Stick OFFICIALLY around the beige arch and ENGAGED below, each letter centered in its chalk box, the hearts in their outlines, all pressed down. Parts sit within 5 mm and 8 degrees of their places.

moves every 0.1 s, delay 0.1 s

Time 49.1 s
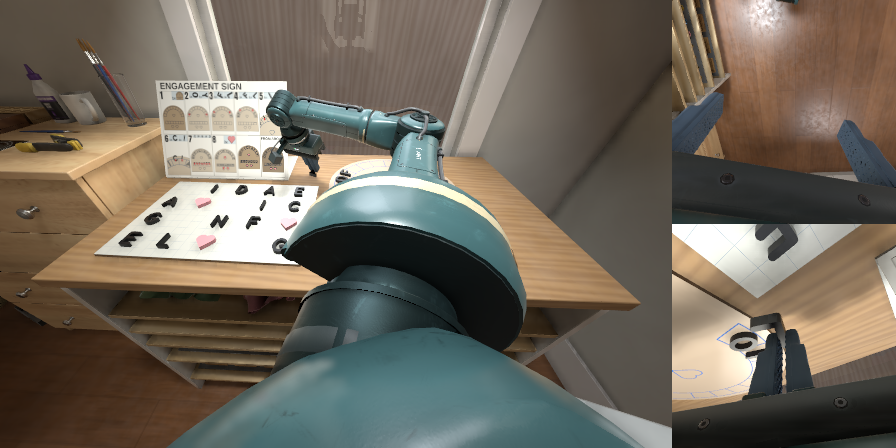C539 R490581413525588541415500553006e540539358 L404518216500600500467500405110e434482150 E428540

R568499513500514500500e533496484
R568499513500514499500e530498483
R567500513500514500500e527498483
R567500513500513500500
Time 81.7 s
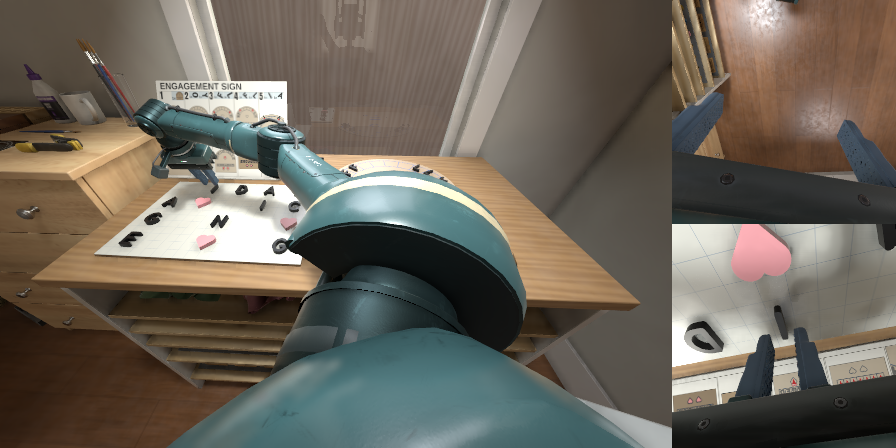C539 R408585402503592539400500507021e476543353 L404518216500600500467500405110e434482150 E428540

hold
hold
hold
R500504502e499499500
R500509504500501500500e498500499
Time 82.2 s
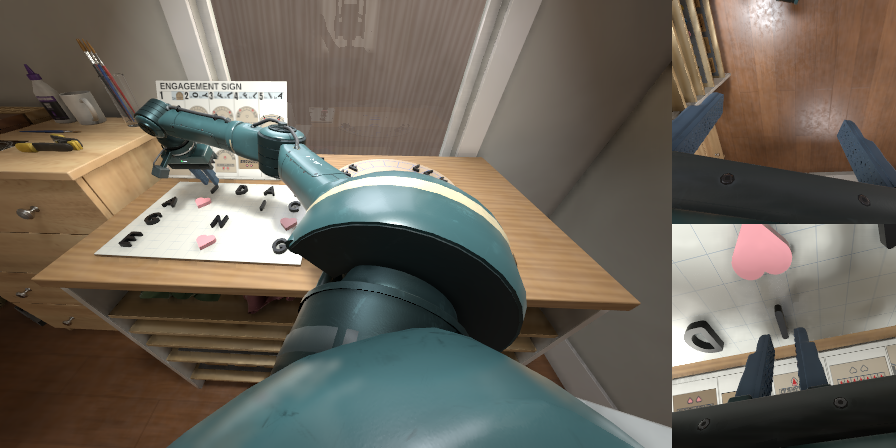C539 R409585402503592539400500507021e476543353 L404518216500600500467500405110e434482150 E428540

R500512503e499503499
R500512501e500505500
R500507500e501503500
hold
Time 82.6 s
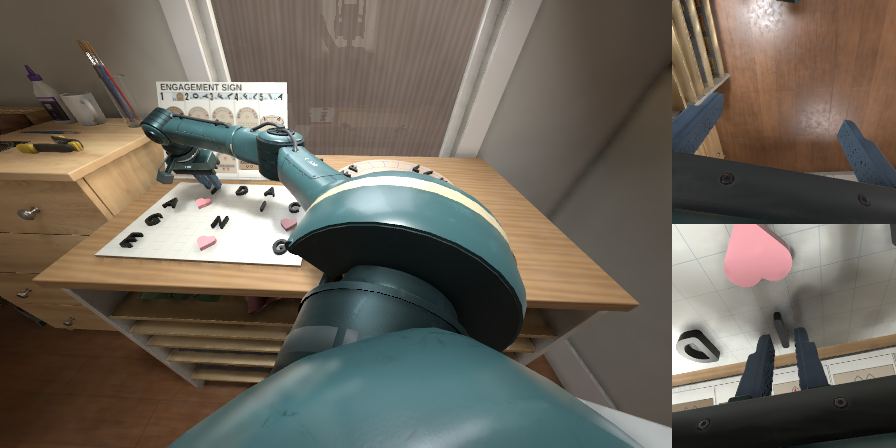C539 R409590403503592539400500508021e476544353 L404518216500600500468500405110e434482149 E428540

R500500500
hold
R500500500500500500479
hold
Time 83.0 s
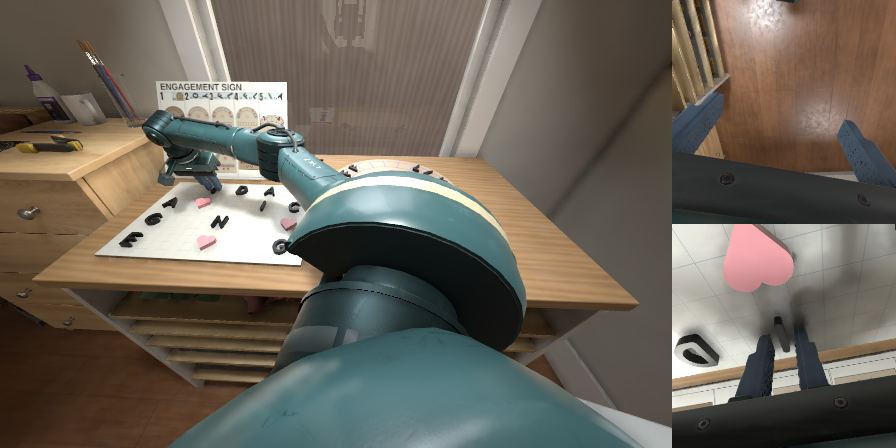C539 R409591403503592539400500508021e476544353 L404518216500600500467500405110e434482150 E428540

hold
hold
R500499500
R502494500
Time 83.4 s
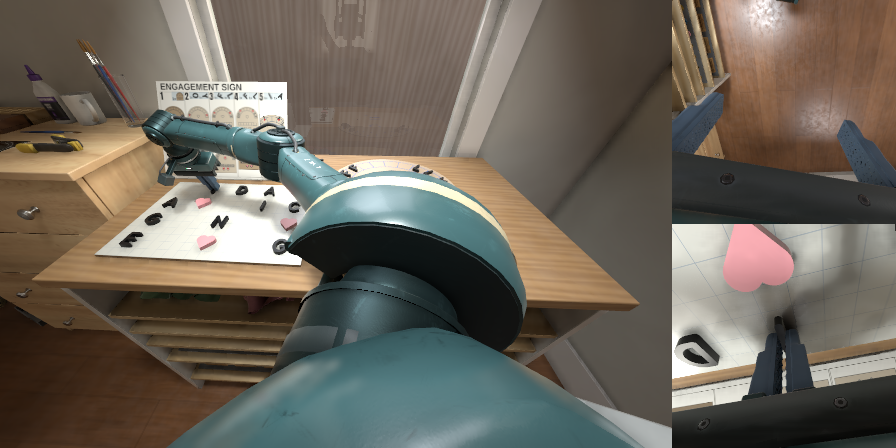C539 R409591403503592539400500508006e476544353 L404518216500600500467500405110e434482150 E428540

R506487500
R517481500500499499500
R531479499500498499500
R547484500500496500500
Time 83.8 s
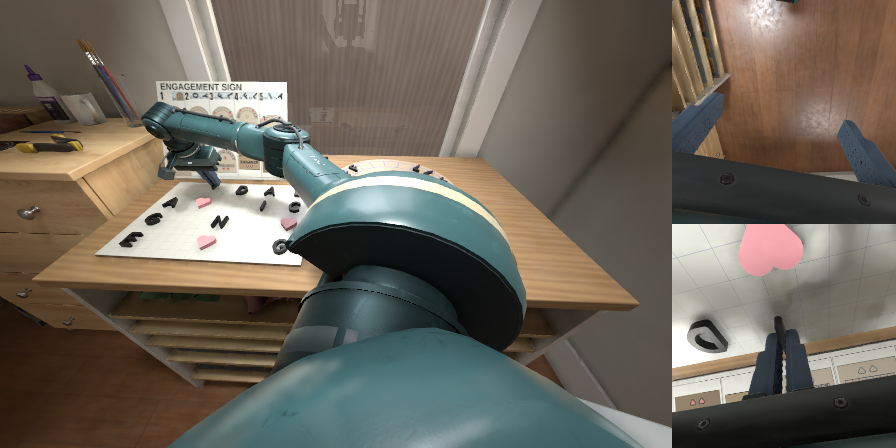C539 R412586403503592539400500507006e480543355 L404518216500600500467500405110e434482150 E428540

R558492502499495500500
R563498505499494500500
R563500508499493500500
R562500510499493499500
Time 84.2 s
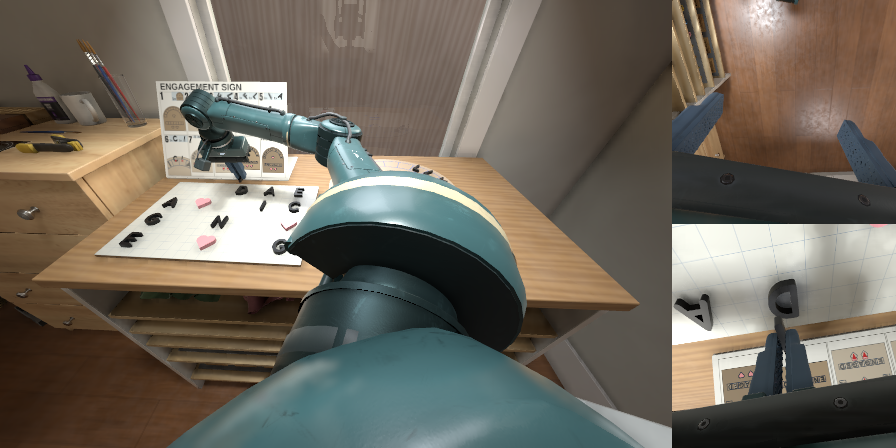C539 R435581403500592540400500500006e507543362 L404518216500600500467500405110e434482149 E428540

R561500513499492499500
R561500516499491499500
R560500519499491500500e553495487
R558500522499492500500e548498485
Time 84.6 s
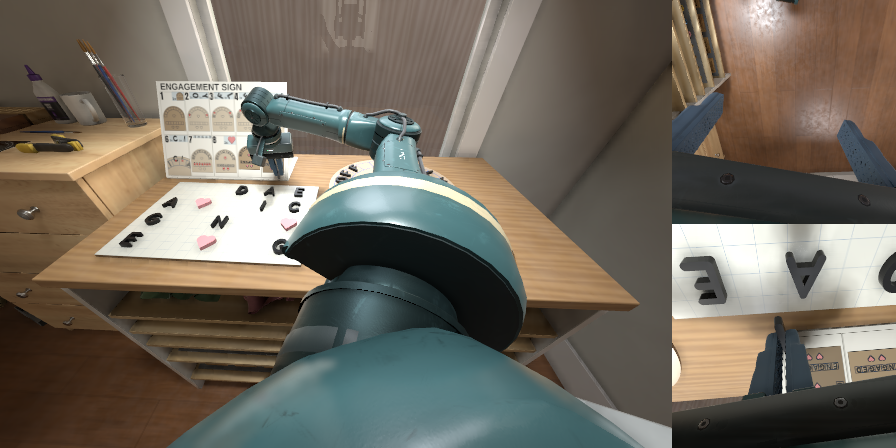C539 R462581409496592539401500488006e533540360 L404518216500600500467500405110e434482149 E428540

R557500524499492500500e540499484
R556500526500491500500e534499484
R555500528500491500500
R554500531500492500500
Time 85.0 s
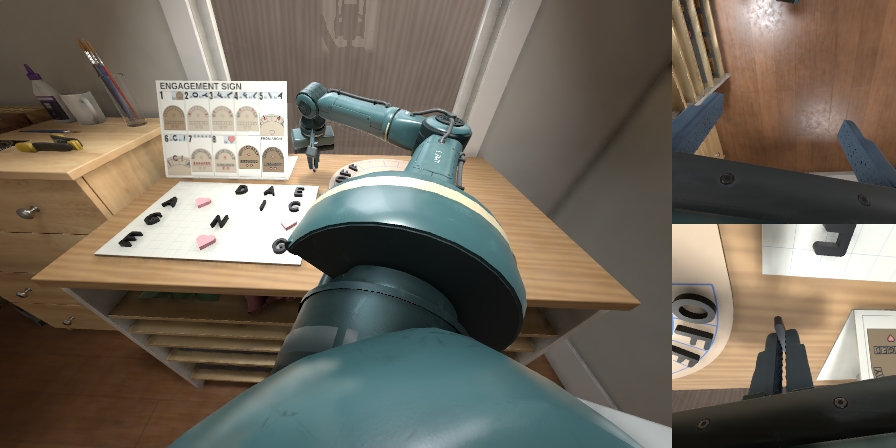C539 R488581419490592537403500475006e552539353 L404518216500600500467500405110e434482150 E428540

R553500533500493500500
R552501534500493500500
R550503535500493500500
R544507533500494499500
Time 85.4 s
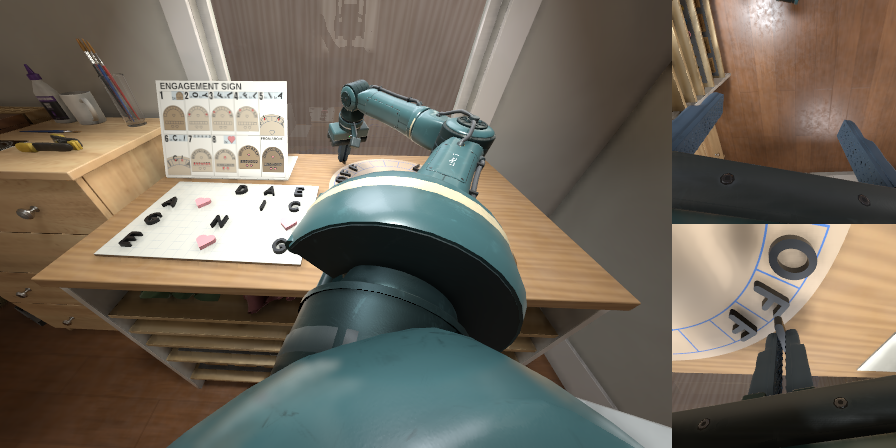C539 R511581432486592536407500464006e557539349 L404518216500600500467500405110e434482150 E428540

R537511529500496499500
R526510522501497500500
R517507514
R508504507
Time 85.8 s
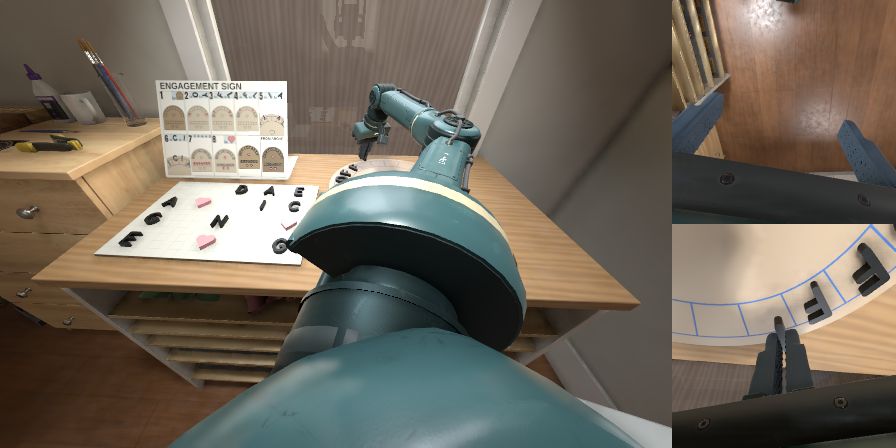C539 R528585444483592535409500458006e553540352 L404518216500600500467500405110e434482150 E428540

hold
hold
hold
R501507500
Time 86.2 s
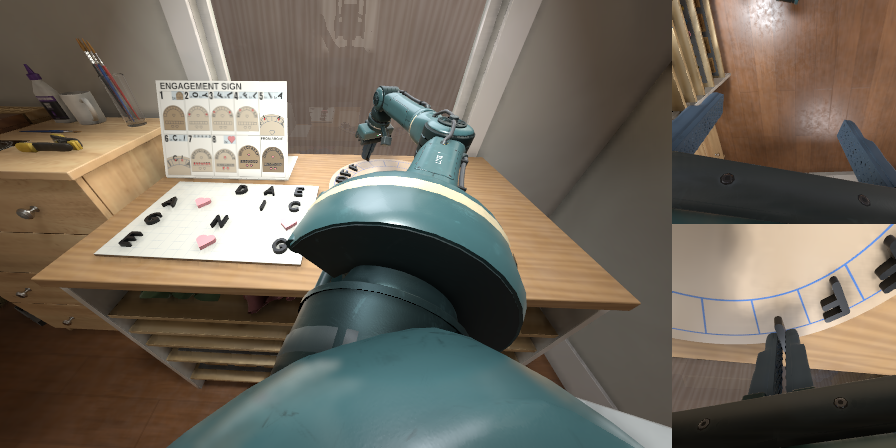C539 R530586446484592536409500458006e551540353 L404518216500600500467500405110e434482150 E428540

R501514500
R500515500
R500511500
hold
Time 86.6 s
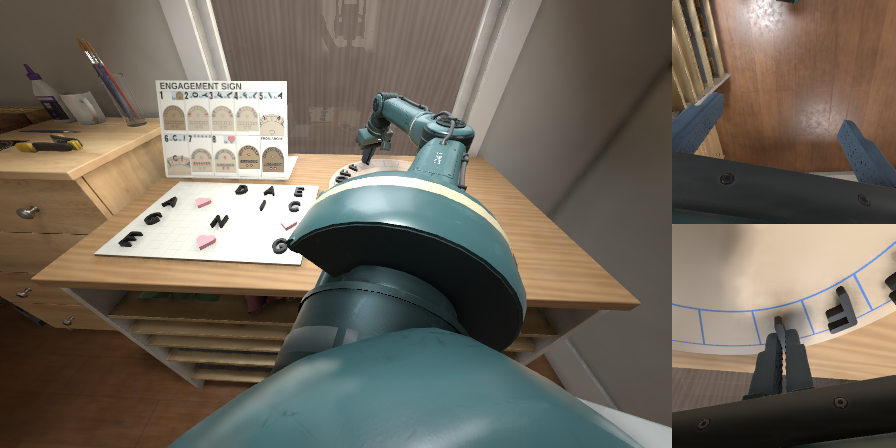C539 R531590446484592536409500458006e551540353 L404518216500600500467500405110e434482150 E428540

R500502500499500500500
hold
hold
R500501500500500500510
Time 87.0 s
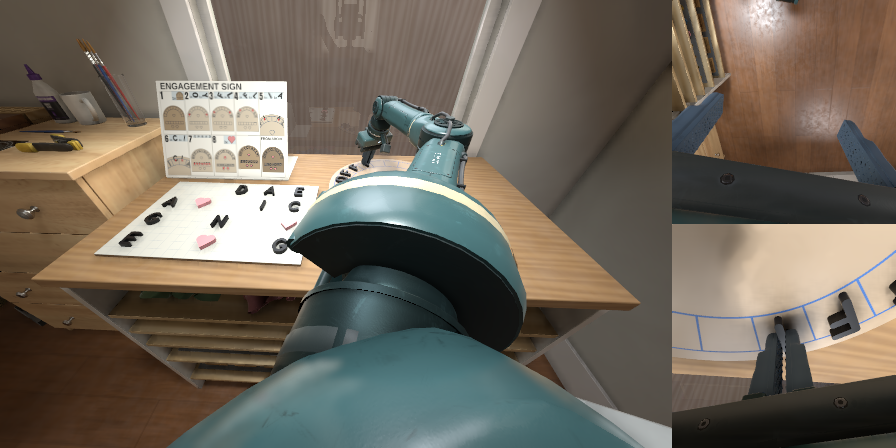C539 R531591446484592535409500458006e551541353 L404518216500600500467500405110e434482150 E428540

R500501500500500500508
hold
hold
R499499499
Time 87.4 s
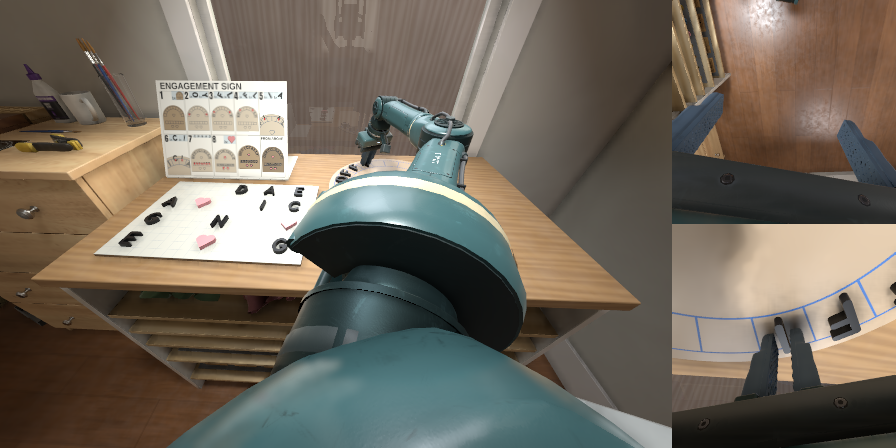C539 R531592446484592535409500458014e551541353 L404518216500600500467500405110e434482150 E428540

R500494500
R501490501
R505492505
R508498508
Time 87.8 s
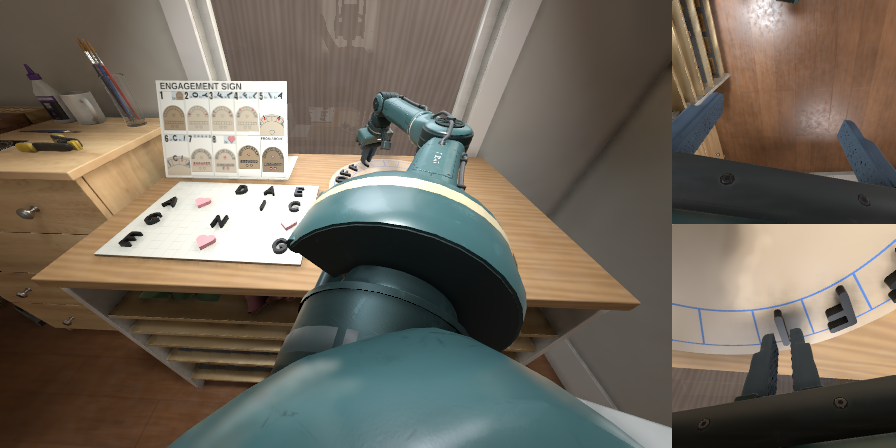C539 R531589447484592535409500458014e551540353 L404518216500600500467500405110e434482150 E428540

R505502506
R501503502
R501505500
R500507500
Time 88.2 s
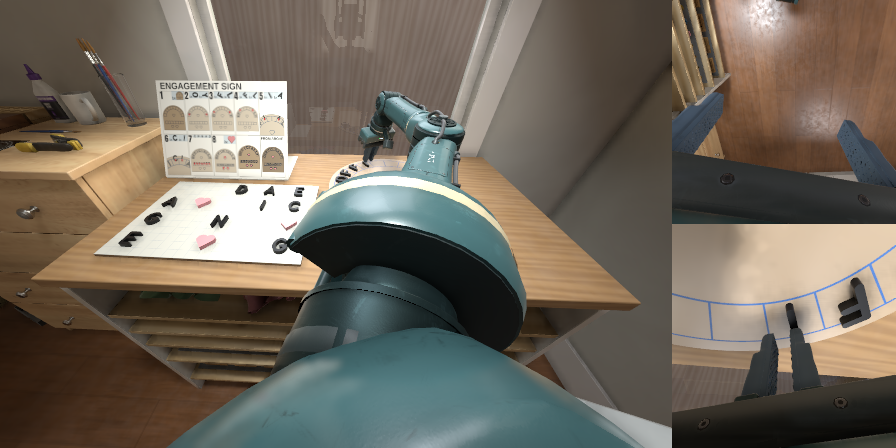C539 R533589448484592535409500458014e548540354 L404518216500600500467500405110e434482150 E428540

R500506500
R500504500
R501494500
R501484500
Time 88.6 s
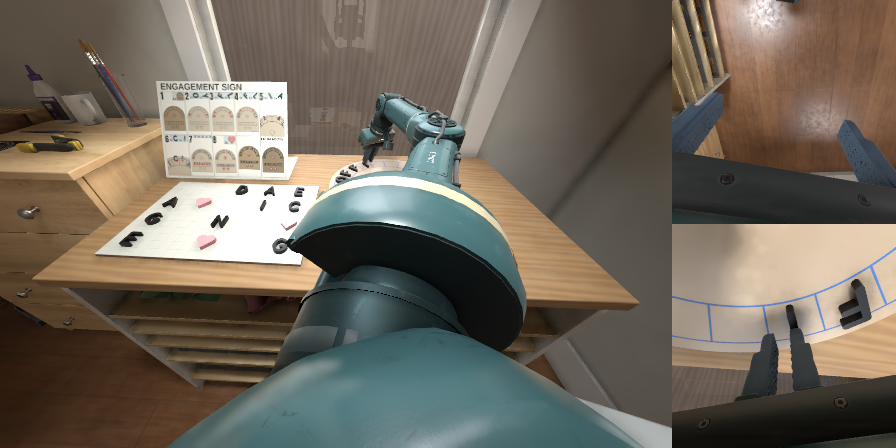C539 R533590449483592535409500458014e548540354 L404518216500600500467500405110e434482150 E428540

R500485500
hold
hold
hold
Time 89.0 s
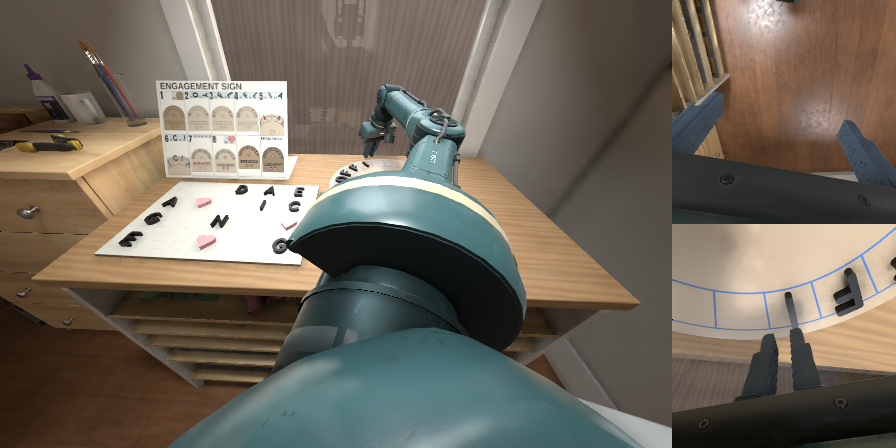C539 R533585448484592535409500458014e548540355 L404518216500600500467500405110e434482150 E428540

R492495494500500500532
R483490486500501500500
R473488477500502500500e521501489
R463490471501503500500e520502489
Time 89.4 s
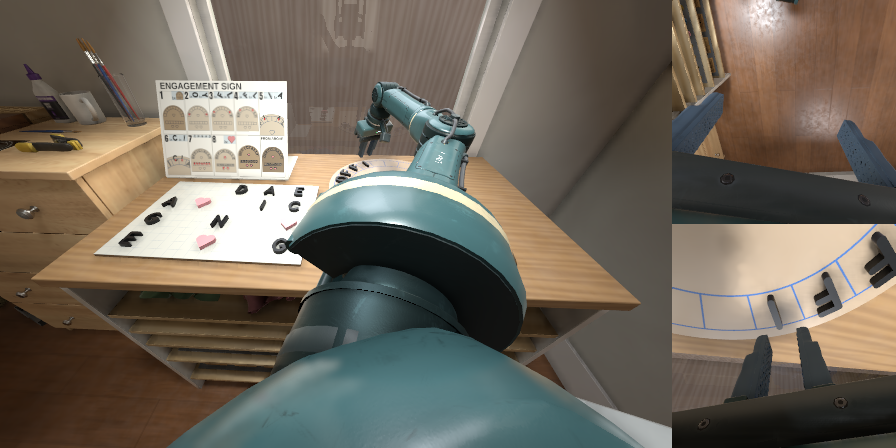C539 R528582444484592535409500459030e551539353 L404518216500600500467500405110e434482150 E428540

R454494466501504500500
R448498463500505500500
R445500463500506500500
R443501464500506501500
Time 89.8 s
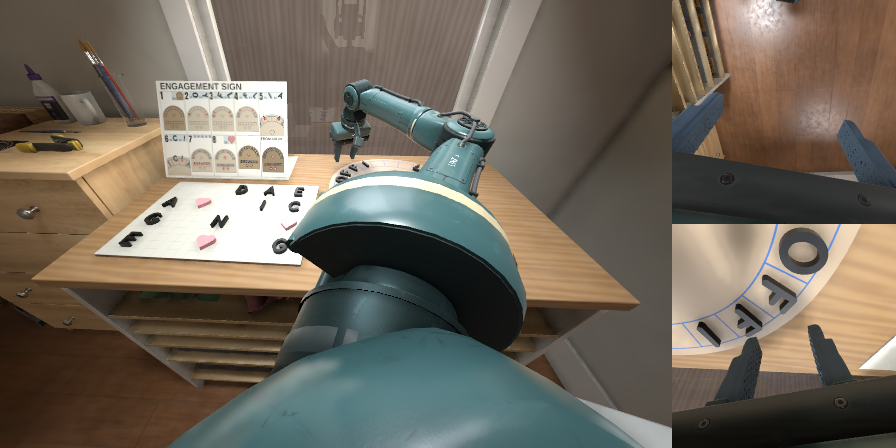C539 R507580430486592537406501465046e558539349 L404518216500600500467500405110e434482150 E428540

R443501466501507501500
R442500468501507500500
R441500469500507500500
R441500471500507501500
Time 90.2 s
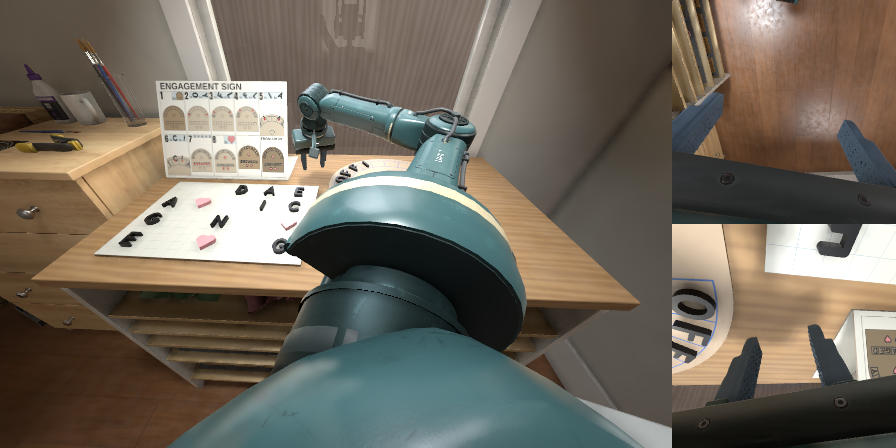C539 R481580415490591539403501474046e551539353 L404518216500600500467500405110e434482150 E428540

R440500472501508501500
R439500473501508501500
R439500475501507500500
R439500476501507500500e442503509
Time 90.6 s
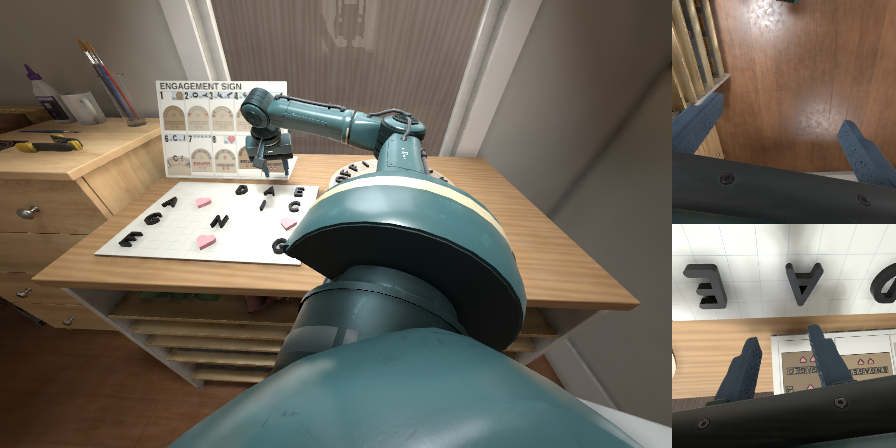C539 R455580404494591541401500486046e532541360 L404518216500600500467500405110e434482150 E428540

R438500476501507501500e438501504
R437500477501507501500e436500498
R437500479501506500500
R437500479501506500500
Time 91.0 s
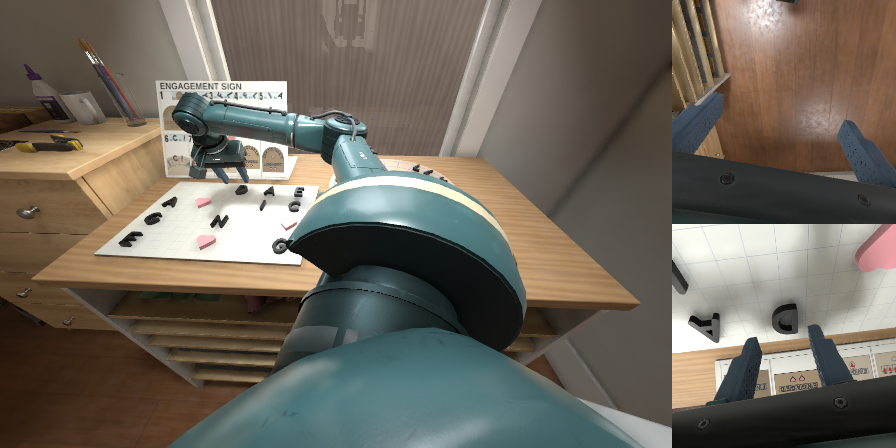C539 R427580394498591542400500496046e505542362 L404518216500600500467500405110e434482150 E428540

R437501480501506500500
R437502481500505501500
R442505483500503501500
R449507486501502500500
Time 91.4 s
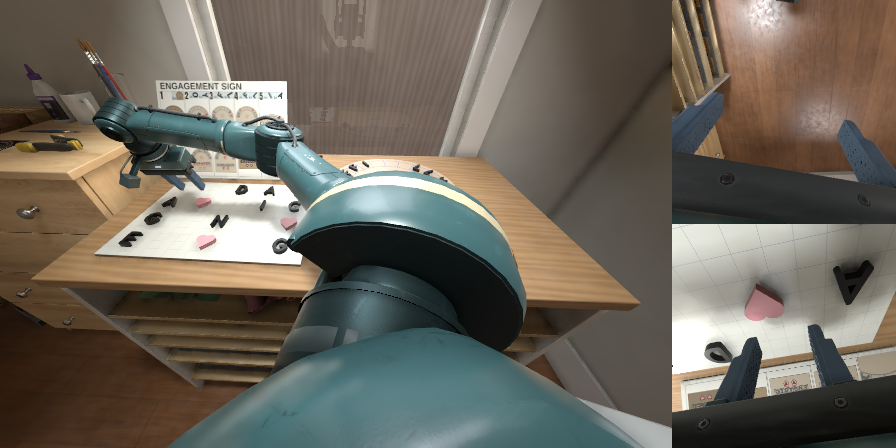C539 R403581387502590543400500504046e476541352 L404518216500600500467500405110e434482150 E428540

R462508490501502500500
R475506494
R488503498
R496501500
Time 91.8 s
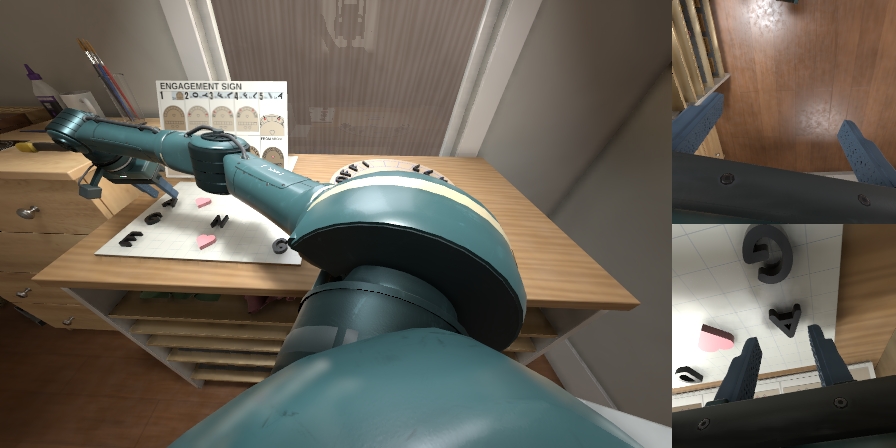C539 R386583382504590543400500508046e455541336 L404518216500600500467500405110e434482150 E428540

hold
hold
R500506501
R499512502
R499515501
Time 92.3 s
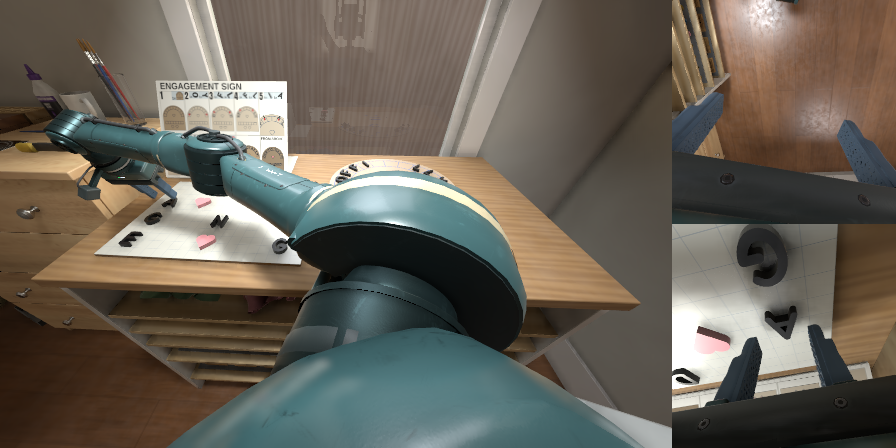C539 R385584382503590543400500507046e454541335 L404518216500600500467500405110e434482150 E428540

R500514500
R501509501
R500503501
hold
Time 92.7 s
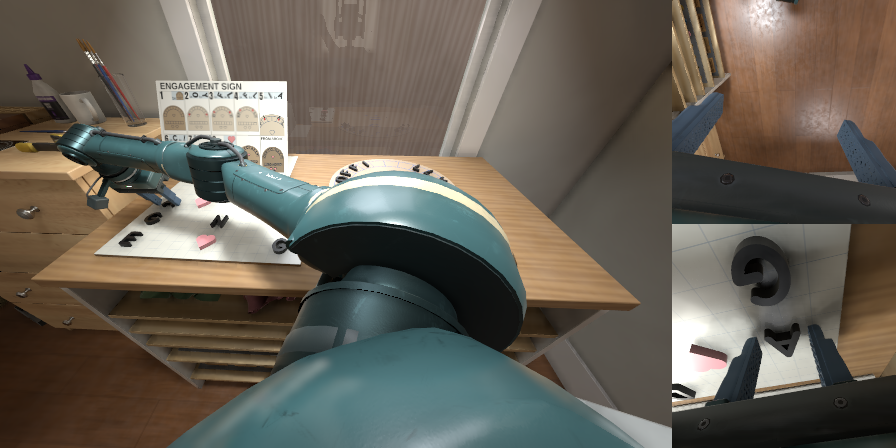C539 R385590383503590543400500507046e454544335 L404518216500600500467500405110e434482150 E428540

hold
R500500500500500500460
R500500500500500500460
R500500500500500500460
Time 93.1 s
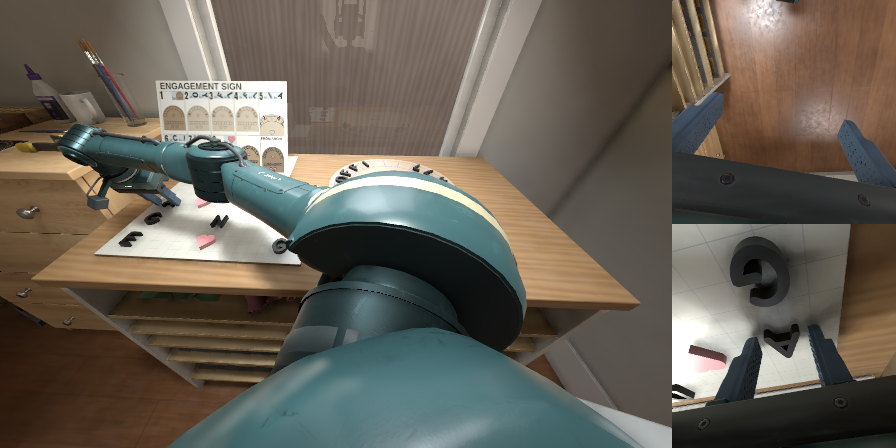C539 R385590383503590543400500507041e454544335 L404518216500600500467500405110e434482150 E428540

hold
R500499500
R502493501
R506486503
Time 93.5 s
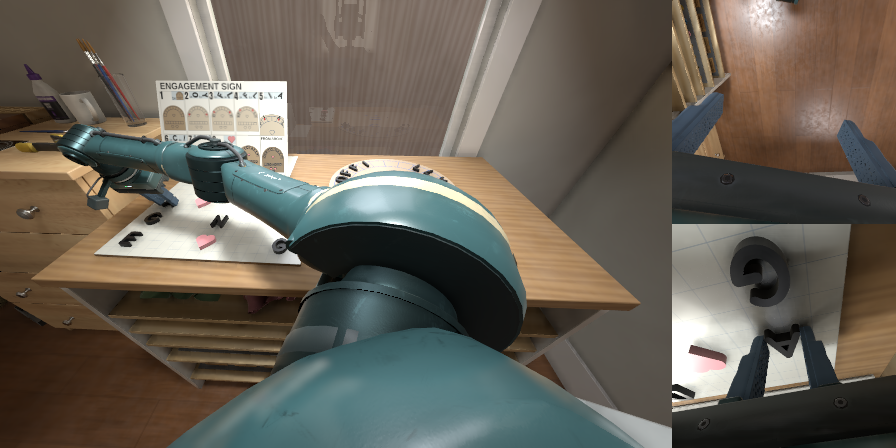C539 R385590383503590543400500507031e454544335 L404518216500600500467500405110e434482150 E428540

R519480507500501500500e522491525
R533479512e537492536
R550486517500502500500e551496542
R560493521500504500500
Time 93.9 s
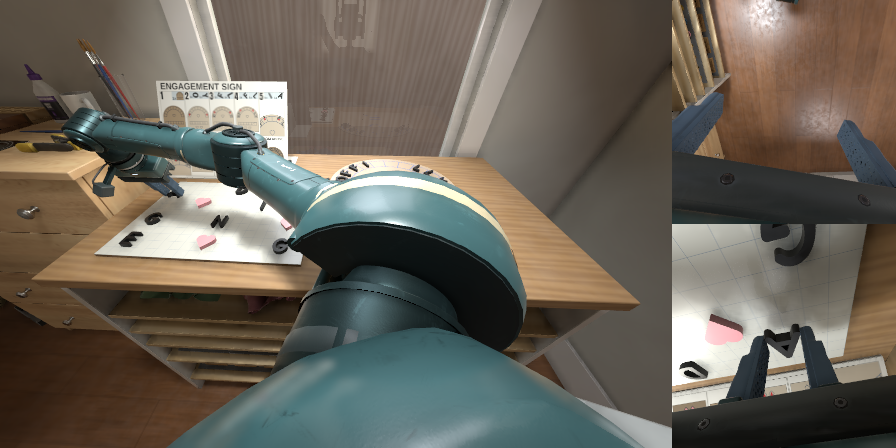C539 R393583386503590544400500508031e464541344 L404518216500600500467500405110e434482150 E428540

R566498523499504499500
R567500523499504499500
R567500523500505500500
R567500523500506500500
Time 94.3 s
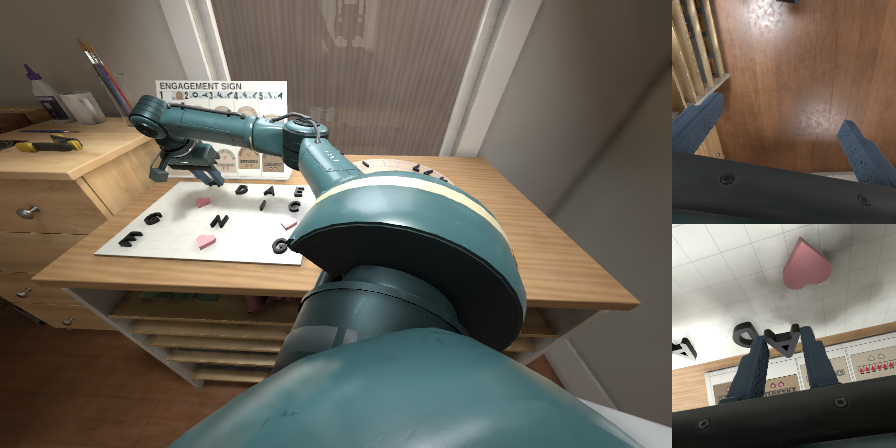C539 R420580394505590544401499513031e490542359 L404518216500600500467500405110e434482150 E428540

R566500523499506499500
R566501522499505499500
R565500522500505500500
R566500522500506500500
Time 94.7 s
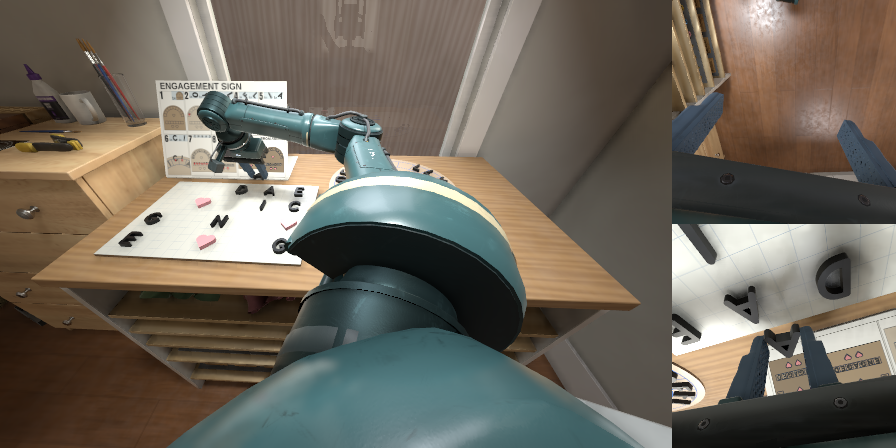C539 R445581403508590543402500520031e516542362 L404518216500600500467500405110e434482150 E428540

R566500522500506499500
R565500522500506499500
R565500523500506500500
R565500523499506500500e540497485
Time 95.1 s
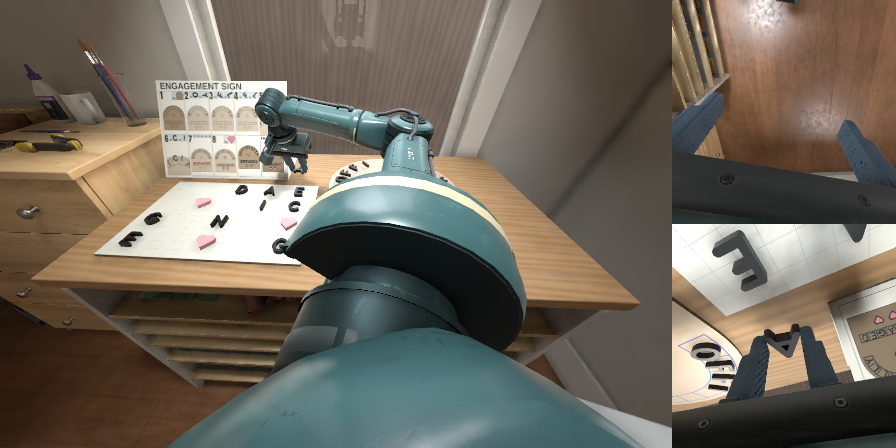C539 R474581412512590542404500528031e538540358 L404518216500600500467500405110e434482150 E428540

R565500522499505500500e534500485
R564500522500505500500
R565500522500505499500
R565500522500505499500
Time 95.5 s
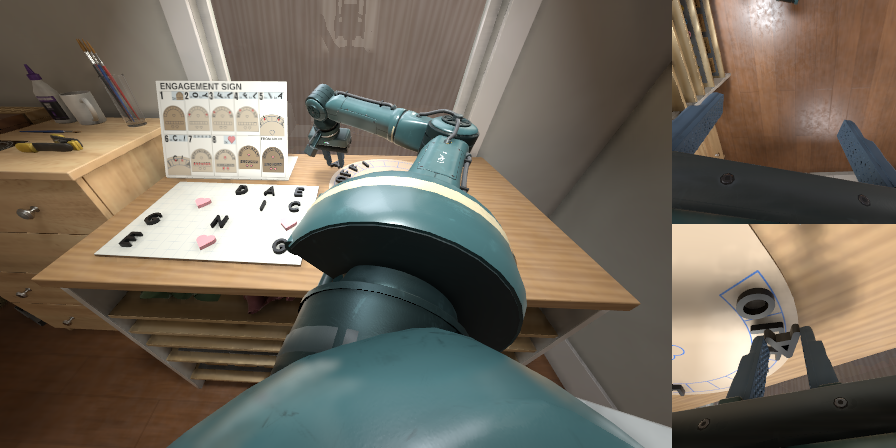C539 R506581422515590540407499537031e554539351 L404518216500600500467500405110e434482150 E428540

R564499522500505500500
R564500522500505500500
R564501523501504500500e509502494
R564503522501504500500e506505496
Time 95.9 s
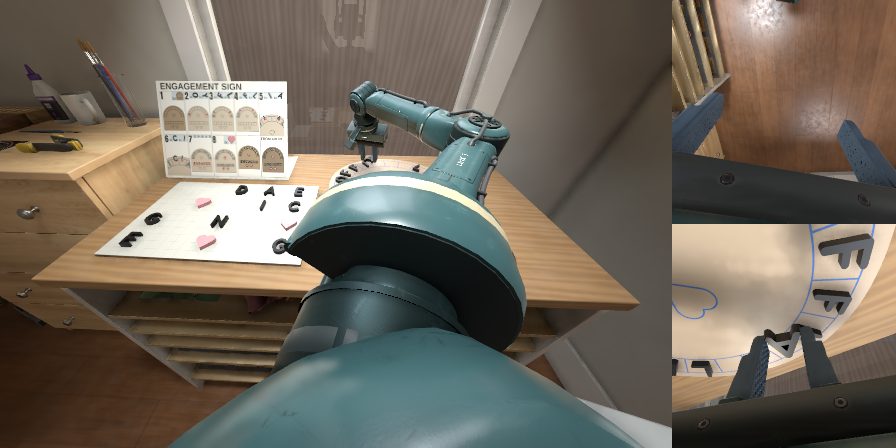C539 R531581430518590539410500543031e562538346 L404518216500600500467500405110e434482150 E428540

R557507520500503500500
R549512517500502500500
R535512513
R523508509501501499500
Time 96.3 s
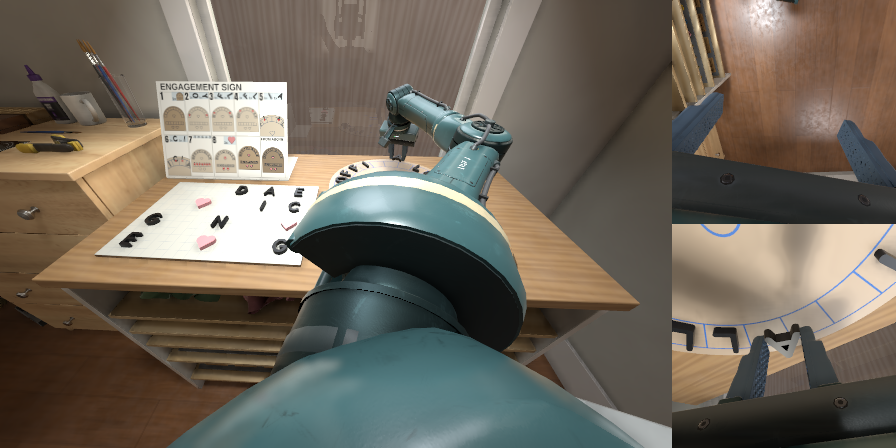C539 R560584440520590538412500548031e562540345 L404518216500600500467500405110e434482149 E428540

R510504504
R502501501
hold
hold
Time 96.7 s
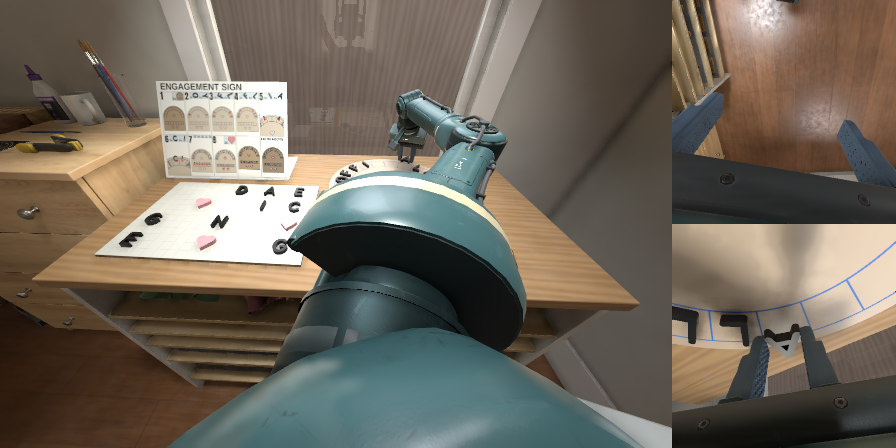C539 R567587442521590538412500548031e561540346 L404518216500600500467500405110e434482150 E428540

R499507500499500501500
R499513500498499501500
R499513501
R500510500
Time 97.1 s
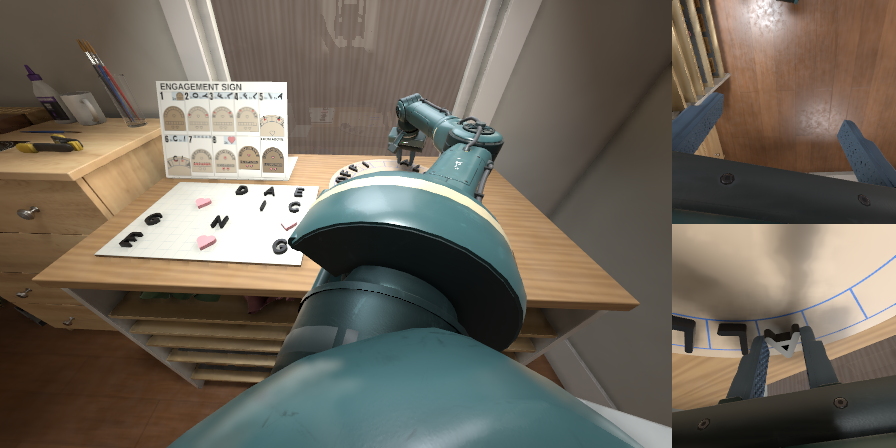C539 R567590442520591537412500548031e561541347 L404518216500600500467500405110e434482149 E428540

R500506499
R500502500
hold
hold
R500501500500500501510
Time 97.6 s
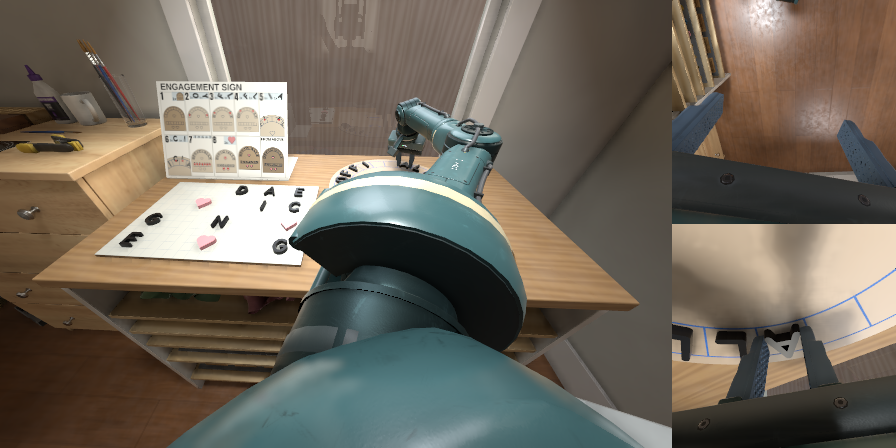C539 R567592442520590537412500548031e561542347 L404518216500600500467500405110e434482150 E428540

R500501500500500501505
hold
hold
R500499500
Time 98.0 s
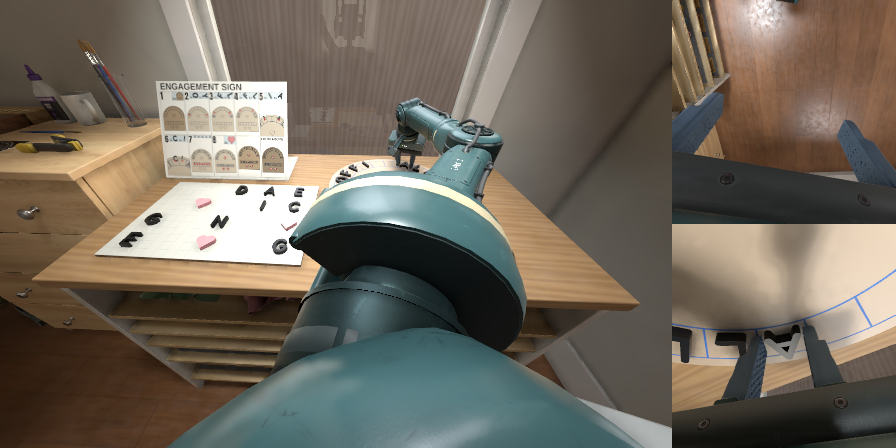C539 R567592442520591537412500548036e561542346 L404518216500600500467500405110e434482150 E428540

R500494500
R499490501
R496493508
R493498515
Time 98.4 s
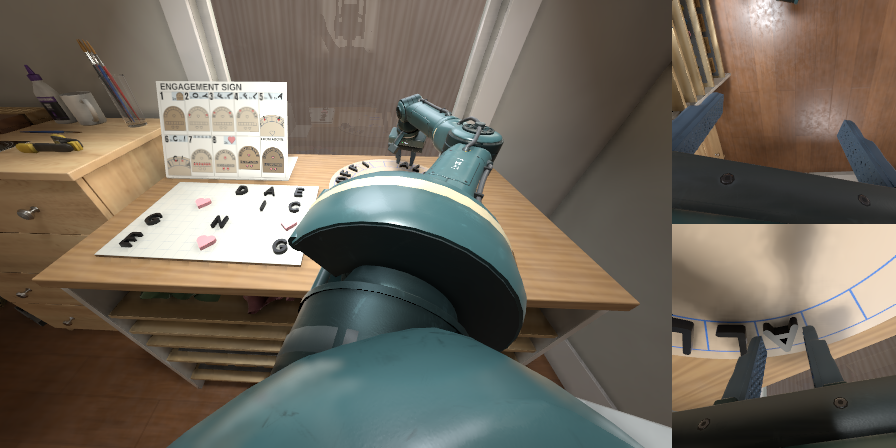C539 R567590442520591537412499548036e561541347 L404518216500600500467500405110e434482150 E428540

R494502513
R498503505
R501505500
R500507499
